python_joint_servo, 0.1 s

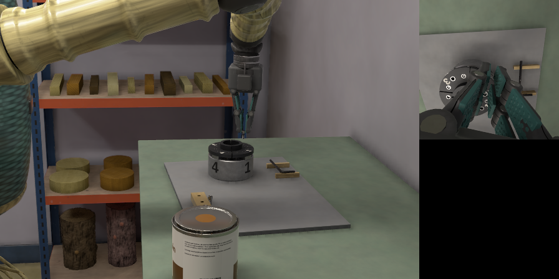R joints 109 15 69 98 107 72 -173, 697 120 124, 0 0 -100, 94 -35 0, 8. Torso joints 776. Base. Camera 300 -1291 517, 21 94 -29, 98 -21 2
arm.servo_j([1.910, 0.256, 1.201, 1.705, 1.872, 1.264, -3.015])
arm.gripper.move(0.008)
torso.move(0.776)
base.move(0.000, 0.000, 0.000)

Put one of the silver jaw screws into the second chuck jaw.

arm.servo_j([1.908, 0.261, 1.199, 1.715, 1.858, 1.248, -3.006])
arm.gripper.move(0.007)
